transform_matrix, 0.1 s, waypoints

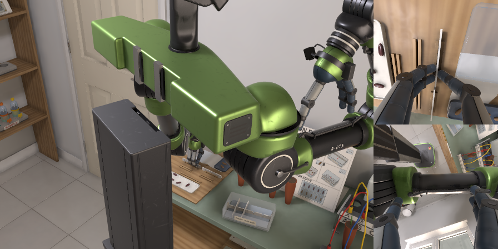R 244 -235 1645, 0 0 -100, 100 0 0, 126, tips 0 -75 146, 12 74 147, -12 74 147. L 460 600 882, -8 -3 -100, 93 35 -8, 2, tips 0 12 146, 12 -7 147, -12 -7 147. Base. Camera -432 -760 2128, 45 72 -54, 85 -53 0
right matrix: 0.000 1.000 -0.002 0.244 1.000 0.000 -0.001 -0.235 -0.001 -0.002 -1.000 1.645; gripper: 0.126; thumb: 0.000 -0.075 0.146; index: 0.012 0.074 0.147; middle: -0.012 0.074 0.147
left matrix: -0.351 0.933 -0.078 0.460 0.936 0.349 -0.031 0.600 -0.001 -0.084 -0.996 0.882; gripper: 0.002; thumb: 0.000 0.012 0.146; index: 0.012 -0.007 0.147; middle: -0.012 -0.007 0.147
base: 0.000 0.000 0.000

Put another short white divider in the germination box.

right matrix: 0.000 1.000 -0.002 0.245 1.000 0.000 0.000 -0.236 0.000 -0.002 -1.000 1.645
left matrix: -0.346 0.935 -0.082 0.460 0.938 0.345 -0.029 0.598 0.001 -0.087 -0.996 0.898; gripper: 0.000; thumb: 0.000 0.005 0.144; index: 0.012 -0.005 0.145; middle: -0.012 -0.006 0.145
base: 0.000 -0.001 0.000
